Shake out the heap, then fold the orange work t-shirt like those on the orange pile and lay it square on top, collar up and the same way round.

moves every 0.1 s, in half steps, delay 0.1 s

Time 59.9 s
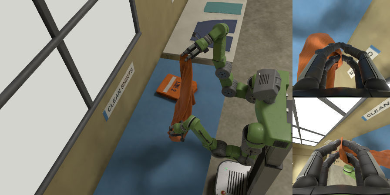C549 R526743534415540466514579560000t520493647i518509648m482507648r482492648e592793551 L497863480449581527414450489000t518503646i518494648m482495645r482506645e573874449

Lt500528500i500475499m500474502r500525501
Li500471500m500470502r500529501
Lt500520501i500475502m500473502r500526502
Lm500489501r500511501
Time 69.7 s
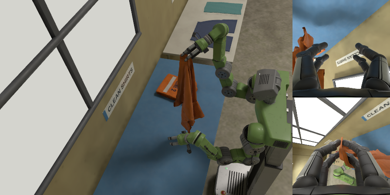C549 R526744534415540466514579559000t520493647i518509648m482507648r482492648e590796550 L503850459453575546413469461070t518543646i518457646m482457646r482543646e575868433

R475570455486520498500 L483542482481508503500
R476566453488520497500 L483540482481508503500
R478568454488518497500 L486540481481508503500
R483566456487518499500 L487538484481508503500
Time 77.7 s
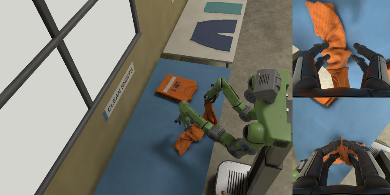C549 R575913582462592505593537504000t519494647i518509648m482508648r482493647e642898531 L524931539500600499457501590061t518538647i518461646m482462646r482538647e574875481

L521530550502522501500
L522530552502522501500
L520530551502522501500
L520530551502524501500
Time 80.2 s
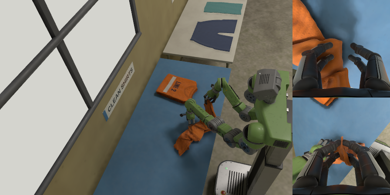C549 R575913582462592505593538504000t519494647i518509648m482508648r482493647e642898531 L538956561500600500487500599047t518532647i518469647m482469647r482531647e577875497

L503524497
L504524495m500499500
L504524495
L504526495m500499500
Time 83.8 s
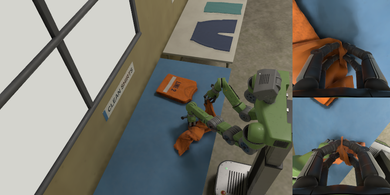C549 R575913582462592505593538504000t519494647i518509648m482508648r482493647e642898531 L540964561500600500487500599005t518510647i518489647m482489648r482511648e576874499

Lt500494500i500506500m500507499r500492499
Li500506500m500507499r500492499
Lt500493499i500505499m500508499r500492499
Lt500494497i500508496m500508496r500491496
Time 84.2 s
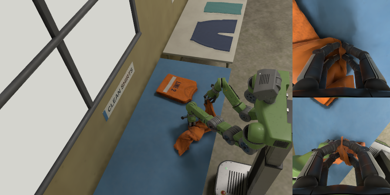C549 R575913581462592505593538504000t519494647i518509648m482508648r482493647e642898531 L540964561500600500487500599001t518507648i518490648m482491649r482508649e576874499

Lt500480490i500528485m500528484r500471484
Lt500469480i500544469m500543468r500456467
Lt500464474i500550459m500550458r500450457
hold
Li500550460r500451458
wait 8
L500484494500498500500
L499466491500496500500
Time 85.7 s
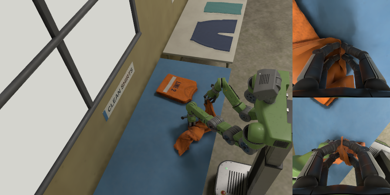C549 R575913582462592505593538504000t519494647i518509648m482508648r482493647e642898531 L540964561500600500487500599000t518506647i518490648m482491648r482508648e577875498

L498458488500496500500
L498456488500496500500
L500456489500494500500
R502496496 L499456487500494500500
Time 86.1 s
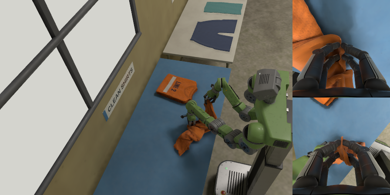C549 R575913582462592505593538504000t519494647i518509648m482508648r482493647e642898531 L539955559500600500484500599000t518506647i518490648m482491648r482508648e578878494

R493490495 L494454472504488502500
R487482495501504503500 L489448454507482505500
R483478493 L487446443508478506500
R484478491500504504500 L486444440508478506500
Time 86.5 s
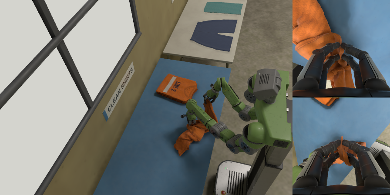C549 R573911581461592506592538503000t519494647i518509648m482508648r482493647e641897532 L537945553497600504474496596000t518506647i518490648m482491648r482508648e582883484

R484478491500504504500 L487446443506478507500m500549459
R483478493500504504500 L486446445506478507500
R483478495498506504500 L486448445507478505500
R483476495498506504500 L484448444507478505500
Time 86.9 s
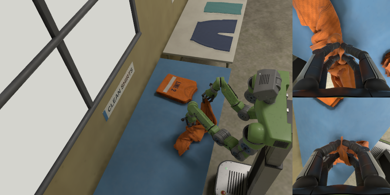C549 R569906580459591507591541500000t519493647i518509648m482508648r482493647e639896534 L534933541491599509459488591000t518506647i518490648m482491648r482508648e585886474

R483476493500504504500 L484446444506478507500
R485478494500504504500 L484446444508478508500
R485478494500504504500 L487446443508478508500
R483478493500504504500 L487446443507478505500
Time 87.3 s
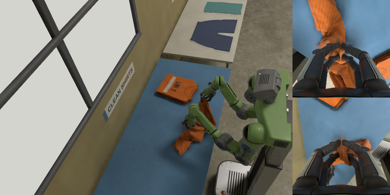C549 R565902579457590508590544496000t519493647i518509648m482508648r482493647e636895536 L530922530484598513446480582000t518506647i518490648m482491648r482508648e588887465

R483478493500504504500 L484448444507478505500
R483476493498504504500 L484448446506478507500
R483476493498504504500 L486448445506478507500
R484478496500506504500 L486446445508478508500
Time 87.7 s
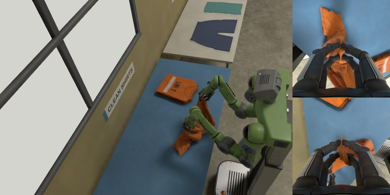C549 R561897578454589509588546494000t519493647i518509648m482508648r482493647e633894538 L527911518478596516435473571000t518506647i518490648m482492648r482508648e590885459

R484478496500506504500 L486446445508478506500
R483478493500504504500 L486446445507478505500
R483478493500504504500 L486446445506478507500
R485478494500504504500e493486501 L486450449506480507500e502494490
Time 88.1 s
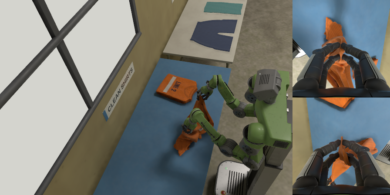C549 R557893578452587511587549491000t519493647i518509648m482508648r482493647e630892539 L523899507471594517426466558000t518506647i518490648m482492648r482508648e591883454

L492468466505486504500
R499496497
hold
hold
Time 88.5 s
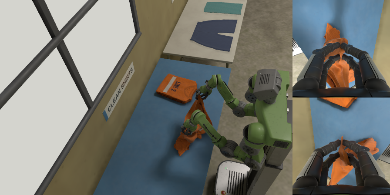C549 R555891577451586511586550489000t519493647i518509648m482508648r482493647e630891539 L522894501467593518422462551000t518506647i518490648m482492648r482508648e591883453

hold
hold
hold
L503498499
hold
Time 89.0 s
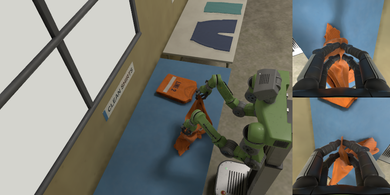C549 R555891577451586511586550489000t519493647i518509648m482508648r482493647e630891539 L522894501467593517422463551000t518506647i518490648m482492648r482508648e591883453

hold
L503500499
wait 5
R485470489500502506500 L486468481503496508500
R469440481501504513500 L471438466508492516500
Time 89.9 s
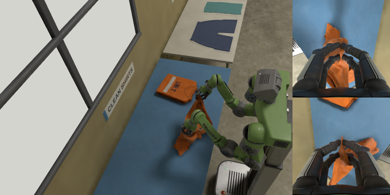C549 R554888577450586512585552489000t519493647i518509648m482508648r482493647e629890539 L520891500465592518423461550000t518506647i518490648m482492648r482508648e590882453

R461428475502506516500 L464426461511490520500
R461430473502504516500 L464428461511490520500
R462430476502504516500 L464426461509490519500
R462430476502504516500 L466426462509492519500
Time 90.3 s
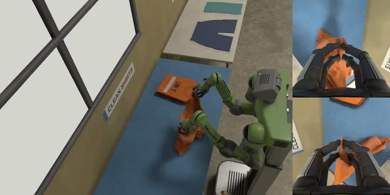C549 R545873572441579515578561487000t519493647i518509648m482508648r482493647e622886541 L512876492451584522426446541000t517506647i518490648m482492648r482508648e587880452

R462430478501504518500 L466426462509492519500
R462430478501504518500 L464428461509490519500
R464430477501504518500 L466428462511490520500
R462430476502506516500 L466426462511490520500
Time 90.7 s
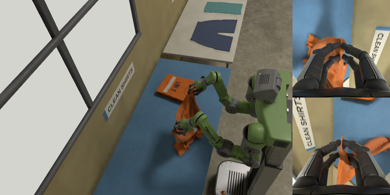C549 R536858567432571518570570485000t519493647i518509648m482508648r482493648e613881542 L503860485438575524432434531000t517506647i518490648m482492647r482508648e581877451

R462430476502506516500 L466428462509490519500
R462430478501504518500 L465428464509490519500
R463430478501504518500 L465428464511490522500
R463430478502504516500 L465426464511492520500
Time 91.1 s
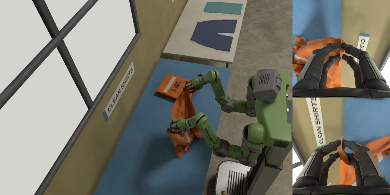C549 R527843563425563521560578484000t519493647i518509648m482508648r482493648e604874541 L495844477427563525440423521000t517506647i518490648m482492647r482508648e574873449

R469424481502502512500 L470420468507494514500
R473416482501502509500 L475416477503498508500
R476412484501502507500 L478414480501500507500
R476412484 L478412480
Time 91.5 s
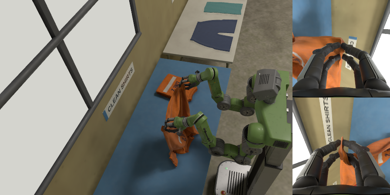C549 R519826559422558523555582483000t519493647i518509648m482508648r482493648e595862539 L488827471422557525445418518000t517506647i518490647m482492647r482508648e566862448

R476412484502500505500 L478412480500498504500
R475412483502502505500 L478412480502500505500
R476412486501502507500 L478412480502500505500
R476412484 L478412480502500505500
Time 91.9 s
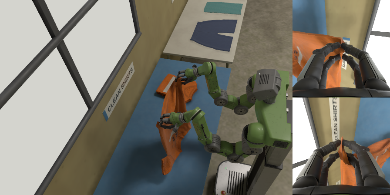C549 R513807556420555525553583484000t519493647i518509648m482508648r482493648e588845537 L482808467421555525447417517000t517506647i518490647m482492647r482508648e558845446

R476414484502502505500 L478414480501500507500
R476412484501502507500 L480412481501500507500
R476412484 L480412481
R477412486501500507500 L479412483502500505500
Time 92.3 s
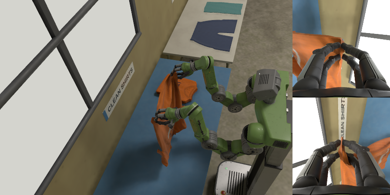C549 R507789552419553526551585484000t519493647i518509648m482508648r482493648e582828534 L476790463419553526449415516000t517506647i518490647m482492647r482508648e553829443

R477412486 L478410480501500507500
R479418487502502505500 L482416482501498507500
R489448491 L491448490502498505500
R502480496500500504500 L501480498m500548460e506486496
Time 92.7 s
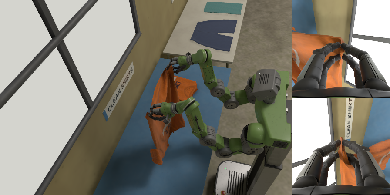C549 R501773550419551527549586484000t519493647i518509648m482508648r482493648e579814531 L472774459418551526452414515000t517506647i518490647m482492647r482508648e550814441

hold
hold
L506498502
hold
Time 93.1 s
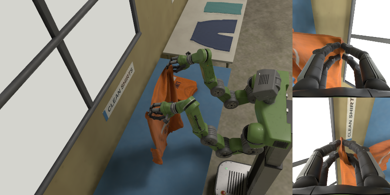C549 R502773550418550527548587485000t519493647i518509648m482508648r482493648e579814531 L472774460418550526452413515000t517506647i518490647m482492647r482508648e551814441

hold
hold
R506500502 L506498502
hold
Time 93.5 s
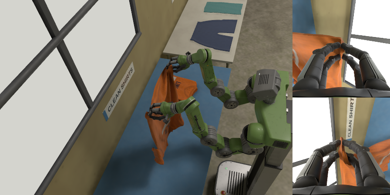C549 R502773550418550527547587485000t519493647i518509648m482508648r482493648e579814532 L472774459417550526452413515000t517506647i518490647m482492647r482508648e551814441

hold
R506498502
hold
hold
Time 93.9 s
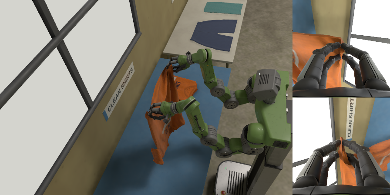C549 R502773550418550527547587485000t519493647i518509648m482508648r482493648e579814532 L472774460417550526452413515000t517506647i518490647m482492647r482508648e551814441

hold
hold
hold
hold
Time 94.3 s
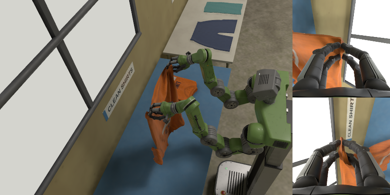C549 R502773550418550527547587485000t519493647i518509648m482508648r482493648e579814532 L472774460417550526452413515000t517506647i518490647m482492647r482508648e551814441

hold
hold
R500452504 L498450499
R496404509 L493402497
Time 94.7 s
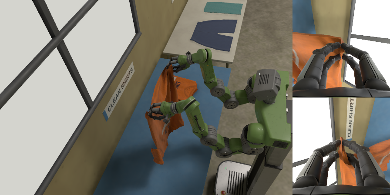C549 R501770550418550527548587485000t519493647i518509648m482508648r482493648e579811532 L471771460418550526452414515000t517506647i518490647m482492647r482508648e551810441

R499382513 L494380498
R502400512 L496400498
R506442507e519442506 L503442499e516440498
R503500503 L502500501
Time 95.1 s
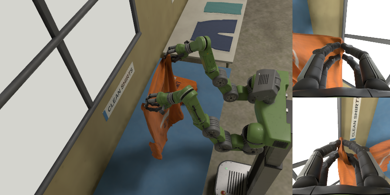C549 R500751552418551527548586485000t519493647i518509648m482508648r482493648e583789533 L469751459418551526452414515000t517506647i518490647m482492647r482508648e554789440

R494566504 L494566504
R484612507 L485612505
R482622506 L482622506
R492576503e474582505 L491576505e455590505
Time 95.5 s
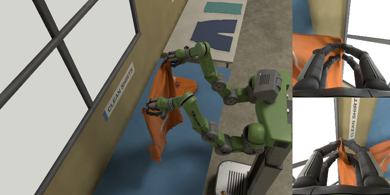C549 R497770553417550527547587485000t519493647i518509648m482508648r482493648e579810534 L467770460417550526453413515000t517506647i518490647m482492647r482508648e550809441

R506516500 L506516502
R519442497 L519444497
R526390495 L526390495
R528368496 L528368494
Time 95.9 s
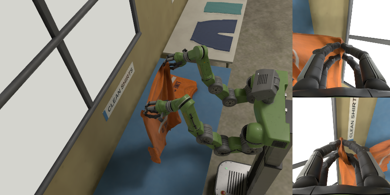C549 R498762552418550527548587485000t519493647i518509648m482508648r482493648e579802533 L467763459418550526452414515000t517506647i518490647m482492647r482508648e547803441

R520408498 L520408498
R508468501e522462500
R491540505 L490540504
R482598508 L482598508
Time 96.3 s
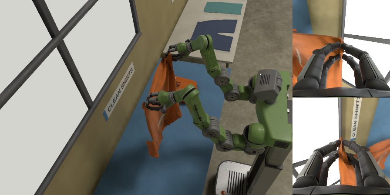C549 R501754552418550527547587485000t519493647i518509648m482508648r482493648e583793533 L470754459417550526452413515000t517506647i518490647m482492647r482508648e550794440

R480628507 L479628509
R490598504 L490598504
R504542502 L504542500e482548501
hold
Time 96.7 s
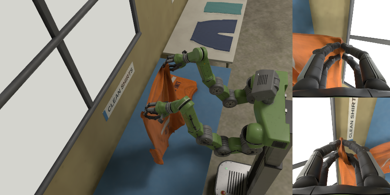C549 R496774553418550527547587485000t519493647i518509648m482508648r482493648e579813534 L465774460417550526452413515000t517506647i518490647m482492647r482508648e545815441

hold
R511496500
hold
hold
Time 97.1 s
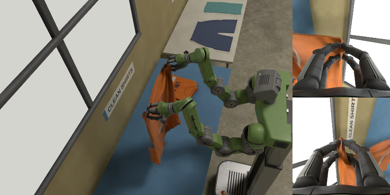C549 R499773552417550527547587485000t519493647i518509648m482508648r482493648e579813534 L468773459417550526453413515000t517506647i518490647m482492647r482508648e544815441

hold
L501500503
R504498502 L503498503
R504498502 L506498502
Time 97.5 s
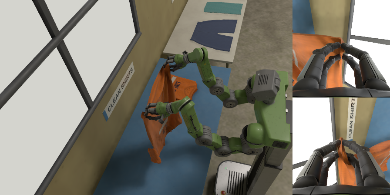C549 R497774553418550527548587485000t519493647i518509648m482508648r482493648e579813534 L466774460418550526452413515000t517506647i518490647m482492647r482508648e544815441

L506498502
hold
hold
hold
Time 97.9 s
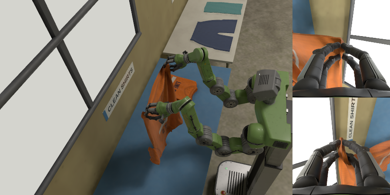C549 R497773553418550527547587485000t519493647i518509648m482508648r482493648e579813534 L466774460417550526452413515000t517506647i518490647m482492647r482508648e544815441

hold
hold
hold
hold
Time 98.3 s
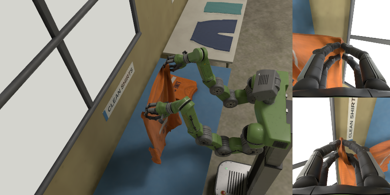C549 R497774553418550527547587485000t519493647i518509648m482508648r482493648e579813534 L466774460417550526452413515000t517506647i518490647m482492647r482508648e544815441

hold
hold
hold
hold
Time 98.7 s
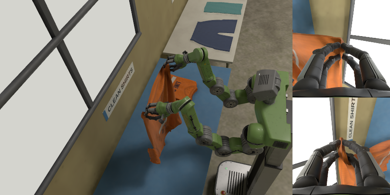C549 R497774553418550527547587485000t519493647i518509648m482508648r482493648e579813534 L466774460417550526452413515000t517506647i518490647m482492647r482508648e544815441

hold
hold
hold
hold
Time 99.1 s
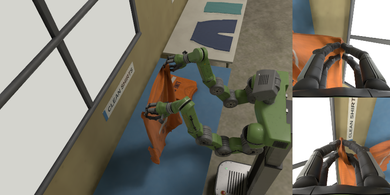C549 R497774553418550527547587485000t519493647i518509648m482508648r482493648e579813534 L466774460417550526452413515000t517506647i518490647m482492647r482508648e544815441

hold
hold
hold
hold
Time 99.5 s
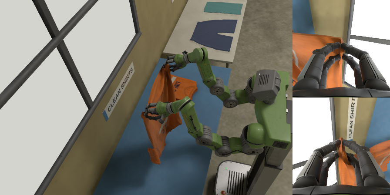C549 R497774553418550527547587485000t519493647i518509648m482508648r482493648e579813534 L466774460417550526452413515000t517506647i518490647m482492647r482508648e544815441

hold
hold
hold
hold
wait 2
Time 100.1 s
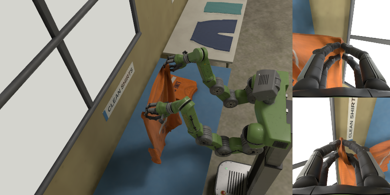C549 R497774553418550527547587485000t519493647i518509648m482508648r482493648e579813534 L466774460417550526452413515000t517506647i518490647m482492647r482508648e544815441

hold
hold
hold
hold
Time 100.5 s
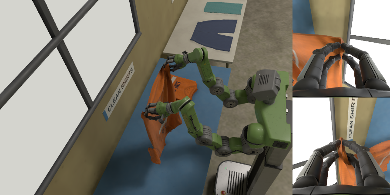C549 R497774553418550527547587485000t519493647i518509648m482508648r482493648e579813534 L466774460417550526452413515000t517506647i518490647m482492647r482508648e544815441

hold
hold
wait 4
B502502500
B510511500
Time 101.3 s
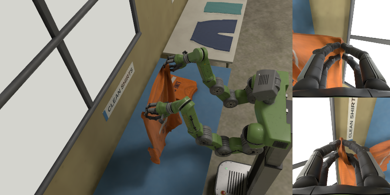C549 R497773553418550527547587485000t519493647i518509648m482508648r482493648e578813534 L466774460417550526452413515000t517506647i518490647m482492647r482508648e544815441

B520523500
B529533499
B535539499
B536541500
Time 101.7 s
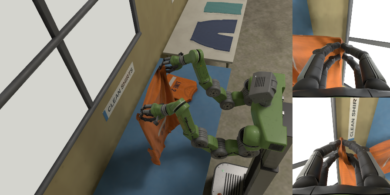C549 R483773546418550527547587484000t519493647i518509648m482508648r482493648e564813525 L452774453417550526453413515000t517506647i518490647m482492647r482508648e529815433

B533538500
B525529500
B515518500
hold
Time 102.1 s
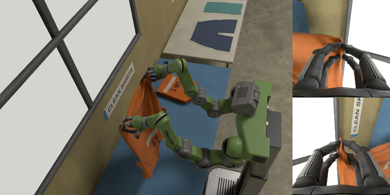C549 R464774533418550527548586485000t519493647i518509648m482508648r482493648e550813517 L433776441418551527452414515000t517506647i518490647m482492647r482508648e515815424

hold
hold
hold
hold
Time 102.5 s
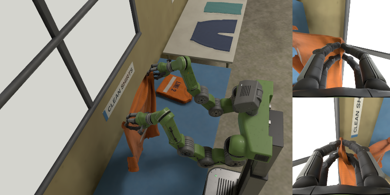C549 R471773538417549527547587484000t519493647i518509648m482508648r482493648e550813517 L440772445417549526453413516000t517506647i518490647m482492647r482508648e515815424

hold
hold
hold
hold
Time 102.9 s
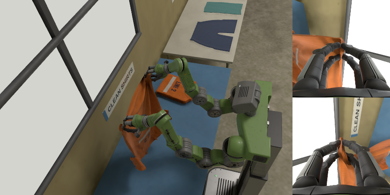C549 R466774535418550527548586485000t519493647i518509648m482508648r482493648e549813516 L435775442418550526452414515000t517506647i518490647m482492647r482508648e515815424

hold
hold
hold
hold
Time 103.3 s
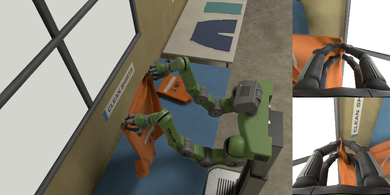C549 R468773536418550527547587484000t519493647i518509648m482508648r482493648e549813516 L437774443417550526453413515000t517506647i518490647m482492647r482508648e515815424

L497502497
hold
R506498500
hold
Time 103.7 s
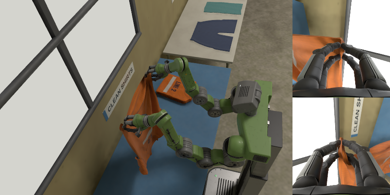C549 R467774535418550527548587485000t519493647i518509648m482508648r482493648e549813516 L436774442418550526452413515000t517506647i518490647m482492647r482508648e515815424

hold
hold
hold
hold
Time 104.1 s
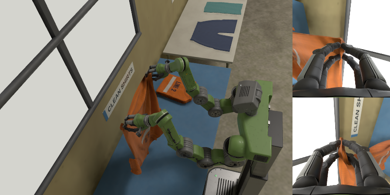C549 R468774536418550527547587485000t519493647i518509648m482508648r482493648e549813516 L437774443417550526452413515000t517506647i518490647m482492647r482508648e515815424

hold
hold
R505498504 L503498503
R492508520 L492506520
